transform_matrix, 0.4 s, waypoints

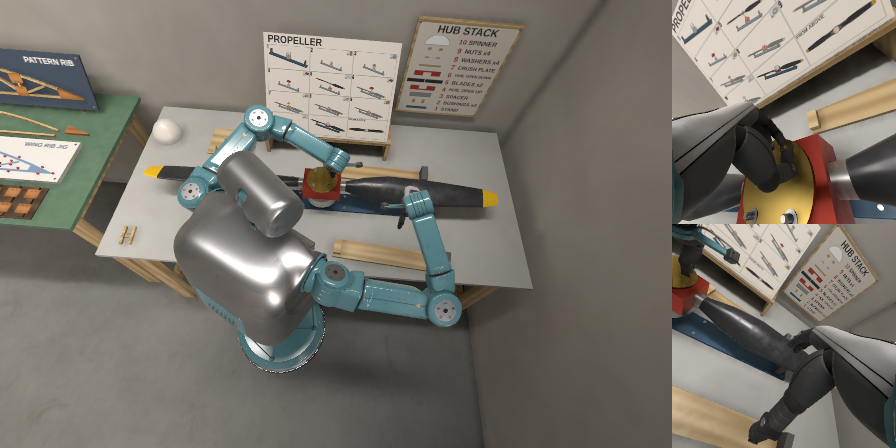R 450 -289 294, 0 0 -100, 97 26 0, 96, tips 15 -22 118, 21 115 118, 4 117 120. L 515 52 173, 0 0 -100, -60 -80 0, 2, tips 17 -34 106, 18 -58 108, 6 -43 70. Base. Camera -155 -367 1199, 42 23 -88, 55 -83 4
right matrix: -0.260 0.966 0.002 0.450 0.966 0.260 0.003 -0.289 0.003 0.002 -1.000 0.294; gripper: 0.096; thumb: 0.015 -0.022 0.118; index: 0.021 0.115 0.118; middle: 0.004 0.117 0.120
left matrix: 0.801 -0.598 -0.004 0.515 -0.598 -0.801 0.004 0.052 -0.005 -0.001 -1.000 0.173; gripper: 0.002; thumb: 0.017 -0.034 0.106; index: 0.018 -0.058 0.108; middle: 0.006 -0.043 0.070
base: 0.000 0.000 0.000

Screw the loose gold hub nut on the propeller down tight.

right matrix: -0.259 0.966 0.007 0.451 0.966 0.259 0.002 -0.289 0.000 0.008 -1.000 0.293; thumb: 0.015 -0.023 0.118; middle: 0.004 0.117 0.119
left matrix: 0.055 -0.998 -0.004 0.518 -0.998 -0.055 0.006 0.052 -0.006 0.004 -1.000 0.173; gripper: 0.000; thumb: 0.019 -0.043 0.101; index: 0.020 -0.049 0.103; middle: 0.006 -0.043 0.066
